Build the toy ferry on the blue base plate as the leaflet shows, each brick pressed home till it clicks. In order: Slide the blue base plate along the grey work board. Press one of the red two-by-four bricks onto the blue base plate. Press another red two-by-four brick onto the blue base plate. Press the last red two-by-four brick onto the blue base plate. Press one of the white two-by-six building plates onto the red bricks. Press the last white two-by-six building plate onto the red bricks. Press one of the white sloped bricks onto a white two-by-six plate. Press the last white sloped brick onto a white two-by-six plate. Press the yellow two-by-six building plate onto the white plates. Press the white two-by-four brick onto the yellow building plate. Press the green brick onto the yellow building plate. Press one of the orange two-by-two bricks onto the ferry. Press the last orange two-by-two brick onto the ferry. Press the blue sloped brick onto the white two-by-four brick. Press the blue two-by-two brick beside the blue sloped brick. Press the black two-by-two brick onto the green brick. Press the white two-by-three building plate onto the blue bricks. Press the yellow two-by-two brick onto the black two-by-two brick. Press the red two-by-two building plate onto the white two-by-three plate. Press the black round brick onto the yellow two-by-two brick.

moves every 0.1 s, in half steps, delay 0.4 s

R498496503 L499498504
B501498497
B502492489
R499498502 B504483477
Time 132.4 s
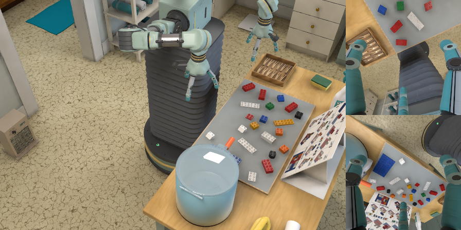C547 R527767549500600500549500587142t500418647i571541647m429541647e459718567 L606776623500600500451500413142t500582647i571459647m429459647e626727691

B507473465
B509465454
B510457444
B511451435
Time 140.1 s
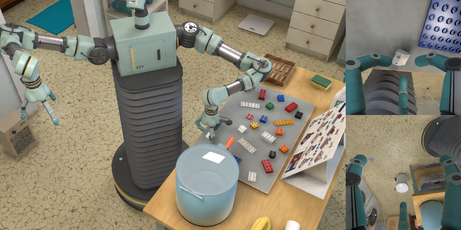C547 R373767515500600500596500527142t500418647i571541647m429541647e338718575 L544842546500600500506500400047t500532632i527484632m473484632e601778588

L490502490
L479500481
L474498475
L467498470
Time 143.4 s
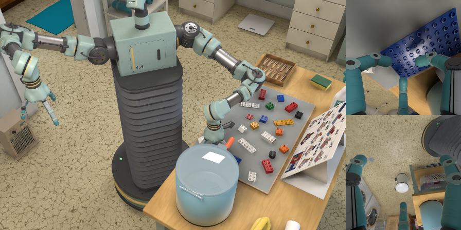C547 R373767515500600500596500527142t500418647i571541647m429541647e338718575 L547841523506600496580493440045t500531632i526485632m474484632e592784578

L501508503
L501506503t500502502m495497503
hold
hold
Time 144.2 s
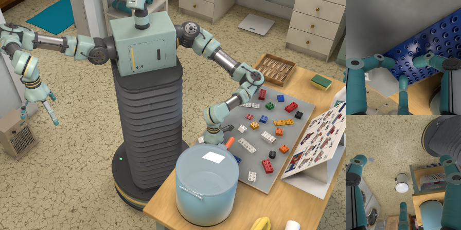C547 R373767515500600500596500527142t500418647i571541647m429541647e338718575 L547847524506600495580493440036t500528633i522487631m478487631e592787578

L536502546500542500500m499498502
L541502550500548500500i504499503m500500501
L540500552500550500500i500500501m501500500
L540500554500552500500i499500500m502500500
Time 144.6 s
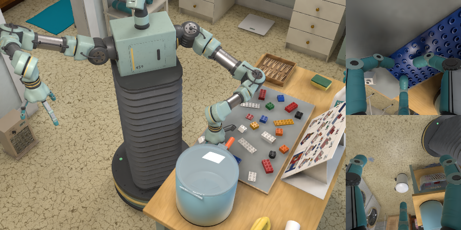C547 R373767515500600500596500527142t500418647i571541647m429541647e338718575 L550846527505600495571493430039t500528633i522486631m475486633e595785582

L539498553500550500500i498501499
L536498554500550500500
L531498550500546500500
L528500551500542500500m501499500
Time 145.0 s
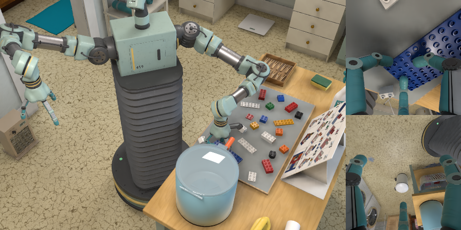C547 R374767515500600500596500527142t500418647i571541647m429541647e338718575 L557847535503600493549493413041t500528633i525486634m475486633e601782592

L524498546500538500500
L522498546500534500500
L518500541500530500500
L517500538500526500500
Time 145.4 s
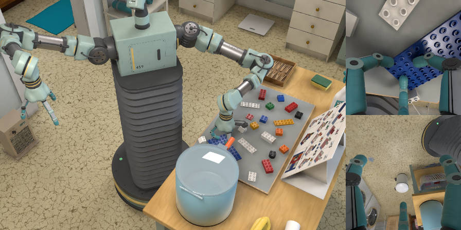C547 R373767515500600500596500527142t500418647i571541647m429541647e338718575 L562847543501600493523493403039t500528633i524486633m476487633e606779601

L515500535500522500500m501498500
L512500532500518500500m501498500
L509500526500514500500
L508500520500510500500m501497500
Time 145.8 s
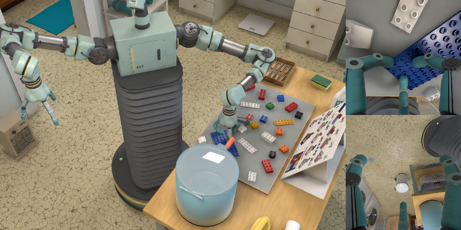C547 R374767515500600500596500527142t500418647i571541647m429541647e338718575 L566847550500600492504492400039t500528633i524486633m476487632e609776609

hold
hold
hold
Lm501496501
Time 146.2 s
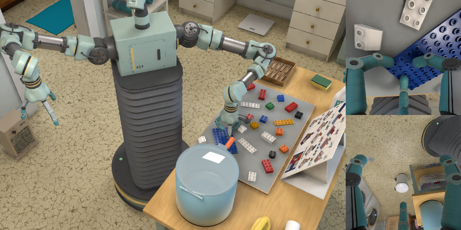C547 R373767515500600500596500527142t500418647i571541647m429541647e338718575 L567847554499600493495492400039t500528632i524486633m476487632e610775613

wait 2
L502500504500502500500
L504502505i500499499m501496501
L508502503500508500500
L512504503498512499500m501495501
L519502504498514499500m501495502
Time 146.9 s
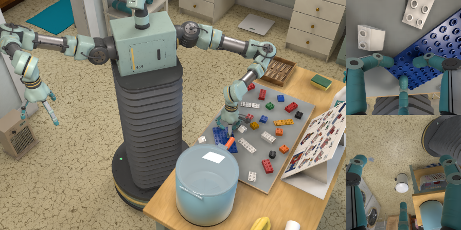C547 R373767515500600500596500527142t500418647i571541647m429541647e338718575 L568847555499600493494493400039t500528632i524486633m476487632e610775614

R502496504 L521504505498516499500i500501501
L522504503500514500500m503495502
L519504504500512500500
Lm505494501
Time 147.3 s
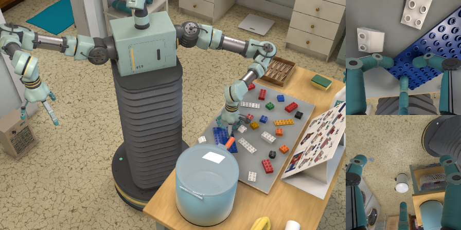C547 R373767515500600500596500527142t500418647i571541647m429541647e338718575 L568847555499600492488492401040t500528632i524486632m474487632e611774615

Lm506494501
Lm507494501
hold
Lm508494500
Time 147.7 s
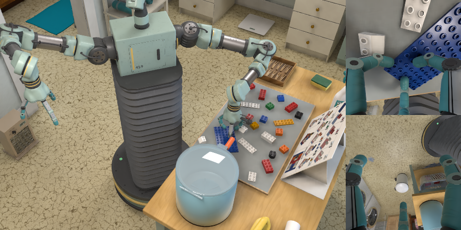C547 R373767515500600500596500527142t500418647i571541647m429541647e338718575 L571847555498600493482493402041t500528633i524486633m472487633e611773616

Lm509494500
L504490501t500504500i504497500m505491500
L497462501m503492500
L502442508498502499500i504497500
L520438528i502499500m496502500
L548452557501504498500m495505500
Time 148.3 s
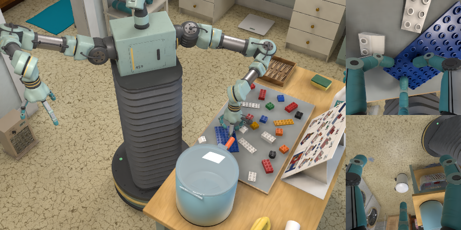C547 R373767515500600500596500527142t500418647i571541647m429541647e338718575 L571847555497600493481493402040t500528633i524487633m474486633e611773616

L573466589503504499500
L588476609504506498500i499500500
L596484619506508499500
L596490622506508499500
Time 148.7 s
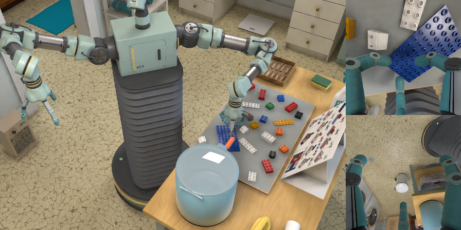C547 R374767515500600500596500527142t500418647i571541647m429541647e338718575 L572840556498600493481492402048t500532633i528484633m477479633e612770618

L599494621506508499500
L598496623506508499500
L598498623506510499500e463456611
L593500619506508499500
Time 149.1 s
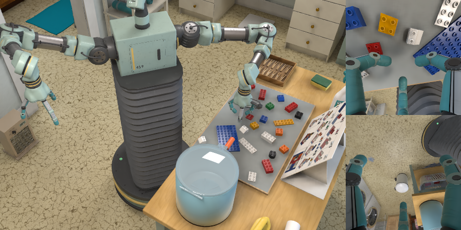C547 R374767515500600500596500527142t500418647i571541647m429541647e338718575 L587835575499600495477495403048t500532633i528484633m473483633e612760645

L590504613504508498500
L577506596
L562510576
L538508550501502498500
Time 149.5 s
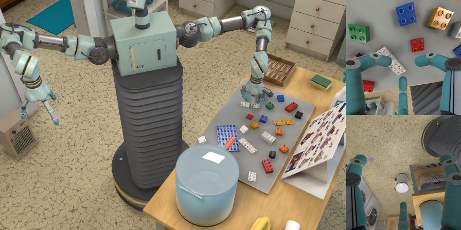C547 R374767515500600500596500527142t500418647i571541647m429541647e338718575 L604835595499600498472498404048t500532633i527484633m473483633e606751664

L520504528
L507500512
hold
hold
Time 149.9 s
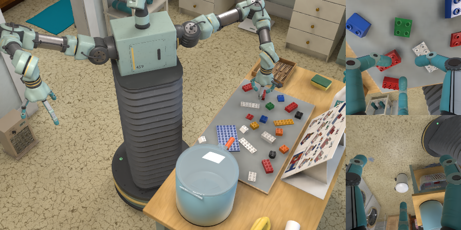C547 R374767515500600500596500527142t500418647i571541647m429541647e338718575 L617836611500600499469499405048t500532633i527484633m473483633e602747673

hold
hold
L497498501
hold
hold
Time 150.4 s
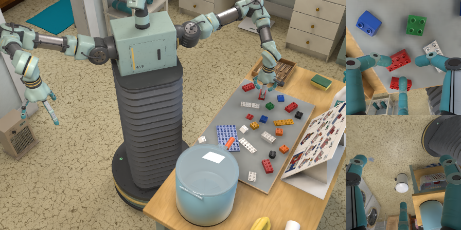C547 R374767515500600500596500527142t500418647i571541647m429541647e338718575 L619837613500600500469500405048t500532633i527484633m473483633e601747674

hold
L498516503
L499532504
L499544504
L499544504
L501534503
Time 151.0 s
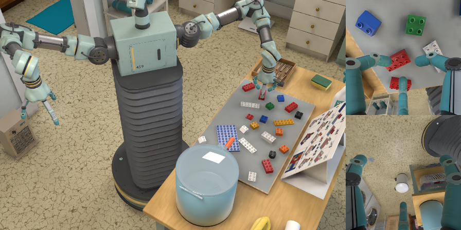C547 R374767515500600500596500527142t500418647i571541647m429541647e338718575 L619837613500600500469500405048t500532633i527484633m473483633e601747674

L499522502
L499510502
hold
hold
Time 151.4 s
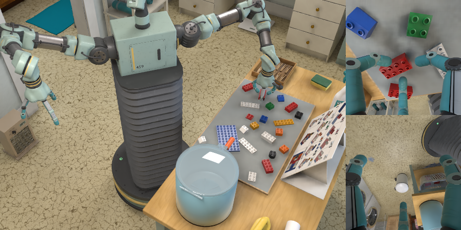C547 R374767515500600500596500527142t500418647i571541647m429541647e338718575 L619845613500600500469500405048t500532633i527484633m473483633e603749671

hold
Lt500497500i497502500m503503500
Lt500496500i496503500
hold
Li495503500m505503500
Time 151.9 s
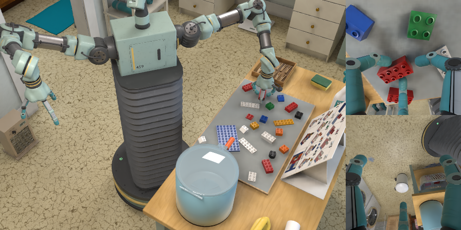C547 R374767515500600500596500527142t500418647i571541647m429541647e338718575 L619846613500600500469500405048t500532633i527484633m473483633e603749670

Lt500494500i495503500m505503500
Lt500494500i495503500m505503500
Li500500499m500500499
Lt500497500
L499498502t500498500i500499499
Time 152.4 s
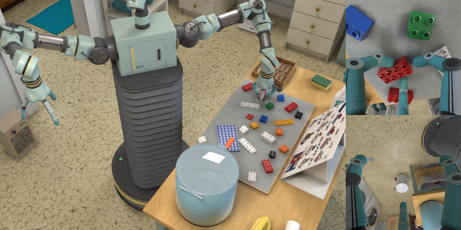C547 R374767515500600500596500527142t500418647i571541647m429541647e338718575 L619846613500600500469500405038t500528633i523487633m477487633e603749670

Lt500497500
Lt500497500
Lt500497500
Lt500501499i497501499m503501499
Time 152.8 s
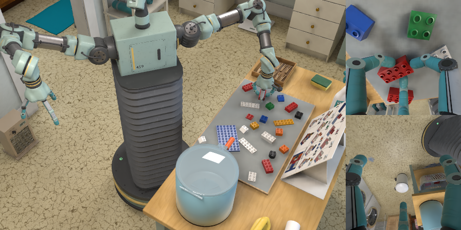C547 R374767515500600500596500527142t500418647i571541647m429541647e338718575 L619846613500600500469500405033t500522633i523488633m477487633e603749670

Lt500499498i494504497m507503497
Lt500497497i490506495m510505495
Lt500495497i490505495m510505495
hold
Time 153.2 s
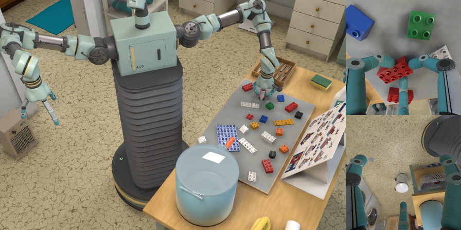C547 R374767515500600500596500527142t500418647i571541647m429541647e338718575 L619846613500600500469500405032t500519633i523487633m477487633e603749670

hold
L489482485500498500500
L477466467502496501500e505508493
L453456434502492501500
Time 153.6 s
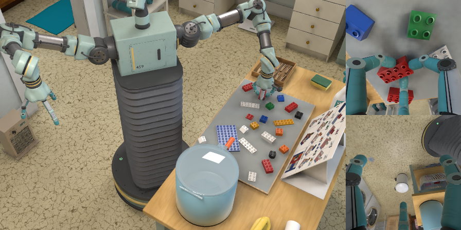C547 R374767515500600500596500527142t500418647i571541647m429541647e338718575 L619846613500600500469500405030t500519631i522489632m478488632e603749670

L436458410503488499500
L420466390503484499500
L416474385503480499500
L416482382503480499500
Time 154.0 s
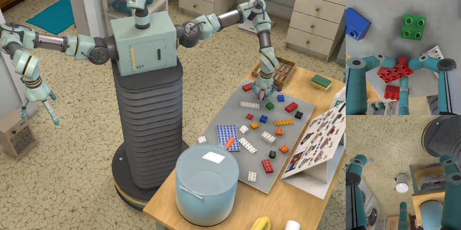C547 R374767515500600500596500527142t500418647i571541647m429541647e338718575 L616843610500600500470500405030t500519631i522489632m478488632e604749670

L416488382501478498500
L416492382501478498500
L416496382503478499500e516546356
L416498382502478501500
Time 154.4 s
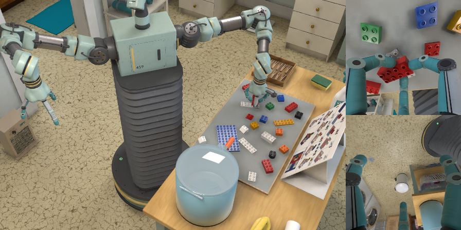C547 R374767515500600500596500527142t500418647i571541647m429541647e339718575 L602838589500600502481502402030t500519631i522489632m478488632e610756654

L416502382502480501500i489503495m510503495
L419510389500484500500
L426516399501486498500
L442520422501490498500
